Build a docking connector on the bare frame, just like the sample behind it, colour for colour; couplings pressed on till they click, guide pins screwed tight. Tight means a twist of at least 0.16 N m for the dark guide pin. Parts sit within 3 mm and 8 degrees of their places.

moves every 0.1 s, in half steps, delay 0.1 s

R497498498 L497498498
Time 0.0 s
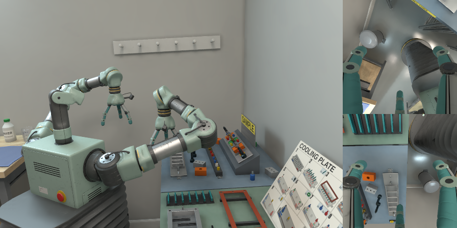C515 R488622549500600500413500550142t500418647i571541647m429541647e526590497 L424603604500600500587500450142t500582647i571459647m429459647e357564609

R497494498 L497494498
R497484498e501488503 L497484498e503488502
R498470499e501472503 L498470499e503474502
R498452499e501454503 L498452499e503456502
R497438501e498442503 L497440498e503444499
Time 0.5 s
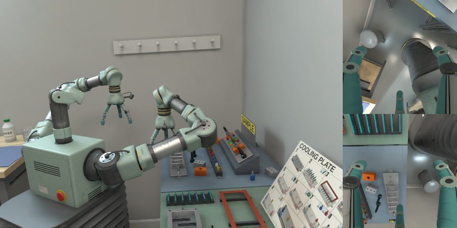C515 R488620548500600500413500550142t500418647i571541647m429541647e526589497 L424601604500600500587500450142t500582647i571459647m429459647e357563609

R497428498e496434503 L497430498e503436495
R497430498e498436503 L497430498e503438495
R497434498e498440503 L497434498e504440497
R498438499e500442504 L498438499e503444499
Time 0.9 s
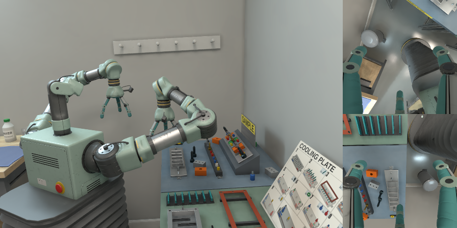C515 R488611548500600500413500550142t500418647i571541647m429541647e526580496 L424591604500600500587500450142t500582647i571459647m429459647e357553608

R497440501e500442504 L497440501e503444502
R497438501e498440503 L497438501e502442501
R496438500e500440504 L497438498e502442501
R497436498e499440502 L497438498e502442501
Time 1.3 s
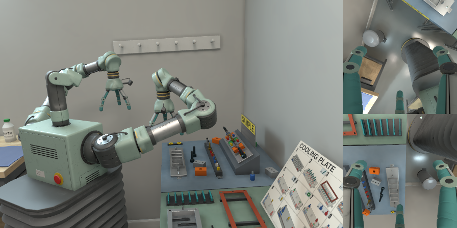C515 R488601549500600500413500550142t500418647i571541647m429541647e526570497 L424582604500600500587500450142t500582647i571459647m429459647e357544608

R497438498e501442503 L497440498e503444502
R497440498e501442503 L497440498e503444502
R497440498e501444503 L497440498e503444502
R498446499e501448503 L497446498e503448504
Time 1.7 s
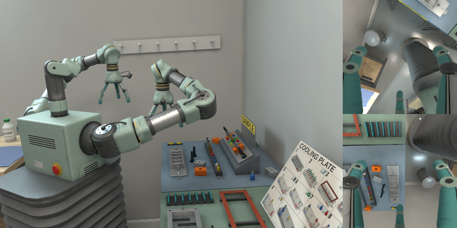C515 R488592549500600500413500550142t500418647i571541647m429541647e526561497 L424573604500600500587500450142t500582647i571459647m429459647e357535608

R498456499e503456504 L497458498e502456508
L497474498
hold
hold
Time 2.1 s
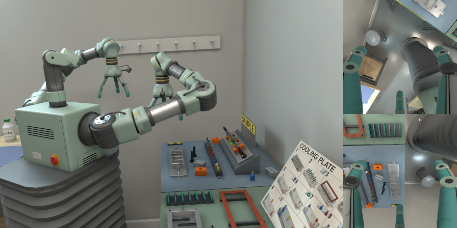C515 R488585549500600500413500550142t500418647i571541647m429541647e526554497 L424566604500600500587500450142t500582647i571459647m429459647e357527609

hold
hold
hold
Rt500506500i496498500m504498500 L497496498
Ri483490505m517490505
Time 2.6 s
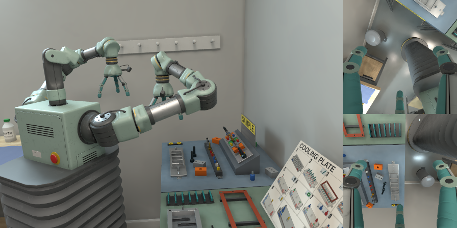C515 R488585549500600500413500550142t500418647i571541647m429541647e526553496 L424566604500600500587500450142t500582647i571459647m429459647e357527609

Rt500506500i476486506m524486506
R496496500t500504500i476486504m524486504
Ri476486501m524486501
Ri477486499m523486499
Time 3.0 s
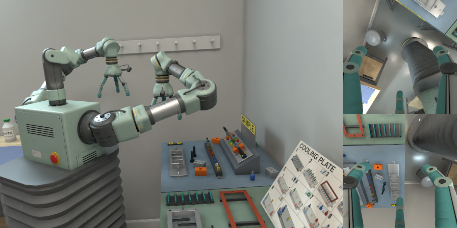C515 R488585549500600500413500550108t500426647i549528652m451528652e526553497 L424565604500600500587500450142t500582647i571459647m429459647e357527609

R497496498i478487497m522487497
Ri480489496m520489496
Ri482490495m518490495
Rt500499500
